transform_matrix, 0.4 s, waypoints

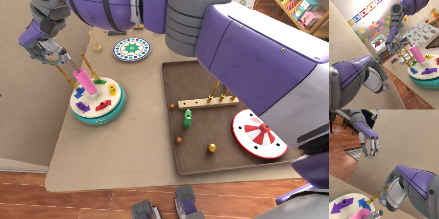R 597 199 919, 3 8 -100, 30 95 9, 0, tips 19 35 106, 19 53 108, 6 45 64, -10 43 57. L 518 362 909, 43 -24 -87, -76 42 -50, 10, tips 15 -34 125, 21 -60 126, 4 -59 125, -12 -60 122. Base. Head -18 59. Camera 174 -21 1206, 48 -16 -86, -31 -95 0
right matrix: -0.953 0.300 0.034 0.597 0.302 0.950 0.081 0.199 -0.008 0.087 -0.996 0.919; gripper: 0.000; thumb: 0.019 0.035 0.106; index: 0.019 0.053 0.108; middle: 0.006 0.045 0.064; ring: -0.010 0.043 0.057
left matrix: -0.490 -0.756 0.434 0.518 -0.872 0.424 -0.244 0.362 0.000 -0.498 -0.867 0.909; gripper: 0.010; thumb: 0.015 -0.034 0.125; index: 0.021 -0.060 0.126; middle: 0.004 -0.059 0.125; ring: -0.012 -0.060 0.122
base: 0.000 0.000 0.000
head: -0.318 1.036

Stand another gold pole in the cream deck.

right matrix: -0.953 0.300 0.034 0.597 0.302 0.950 0.081 0.199 -0.008 0.087 -0.996 0.913; thumb: 0.019 0.039 0.104; index: 0.019 0.050 0.107
left thumb: 0.015 -0.034 0.124; middle: 0.004 -0.060 0.125; ring: -0.012 -0.061 0.122
